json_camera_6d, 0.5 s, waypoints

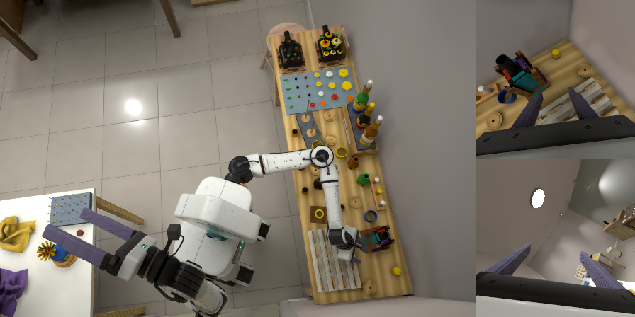R -334 129 706, -90 -45 0, 4 -8 100, 128. L 512 396 1493, 56 41 72, -31 91 -28, 66. Base. Camera 1694, -10 -33 -94
{"right": {"position": [-0.334, 0.129, 0.706], "rotation": [0.444, -0.892, -0.087, 0.038, -0.078, 0.996], "gripper": 0.128}, "left": {"position": [0.512, 0.396, 1.493], "rotation": [0.770, 0.069, -0.635, -0.313, 0.907, -0.280], "gripper": 0.066}, "base": [0.000, 0.000, 0.000]}

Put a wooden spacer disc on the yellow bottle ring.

{"right": {"position": [-0.333, 0.130, 0.706], "rotation": [0.445, -0.891, -0.087, 0.037, -0.079, 0.996], "gripper": 0.128}, "left": {"position": [0.567, 0.542, 1.487], "rotation": [0.682, 0.225, -0.696, -0.513, 0.825, -0.237], "gripper": 0.066}, "base": [0.000, 0.000, 0.000]}
